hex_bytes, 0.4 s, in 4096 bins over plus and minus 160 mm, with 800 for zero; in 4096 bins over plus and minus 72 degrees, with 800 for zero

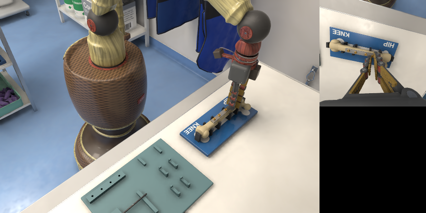R 241 653 652, 0 100 0, 52 0 85, 6. Base. Camera 730, 0 72 70, 100 0 0

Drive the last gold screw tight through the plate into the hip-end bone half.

8057DE7FF7FC7FEA5FD6D800800800
